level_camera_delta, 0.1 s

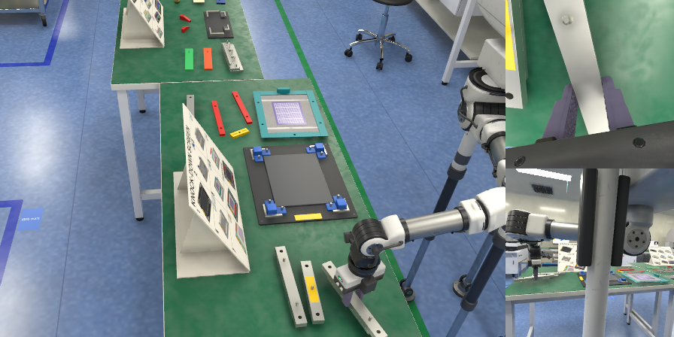R 296 1062 756, 0 100 0, 90 0 44, 27. Base. Camera 1905, 3 65 76, 100 -5 0

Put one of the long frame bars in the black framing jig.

R500461527501504500486 B500500500
